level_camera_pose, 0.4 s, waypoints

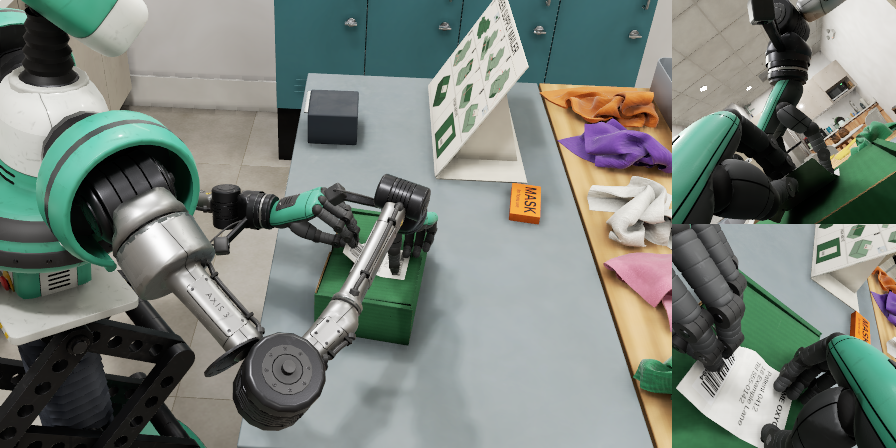R 119 826 1016, 1 100 0, 25 0 97, 31, tips 15 23 124, 21 69 125, 4 70 125, -12 71 122, -27 73 109. L 38 808 1033, 82 52 -21, -49 85 19, 0, tips 15 -45 123, 20 -54 125, 6 -53 125, -12 -46 119, -27 -51 109. Base. Camera 1719, 1 60 80, 100 -2 0
R530707504501600500525500597031t500500500i500500500m500500500r500500500l500500500 L509702508582552479451585519000t500500500i500500500m500500500r500500500l500500500 B500500500

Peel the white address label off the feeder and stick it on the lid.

R530710504500600500525500597010t501514497i500493499m500496499 L510702508582553479451585519000t502474486i499520489m499511493
